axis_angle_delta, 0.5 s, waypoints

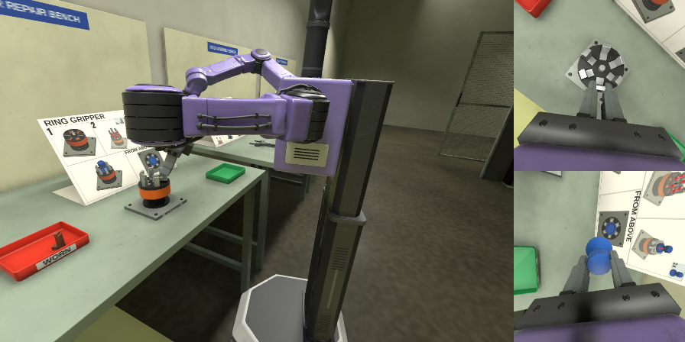R 558 -146 208, 41 9 -91, 91 3 41, 37. L 472 115 132, 40 10 -91, 24 -97 0, 13. Base. Camera 93 775 432, 12 -92 -38, -99 -15 6

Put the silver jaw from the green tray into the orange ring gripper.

right position: 0.0 0.0 0.1; rotation: 0.29 -0.96 0.05 0.1; gripper: 2.7
left position: 0.0 0.1 -1.5; gripper: 0.0
base: 0.0 0.0 0.0
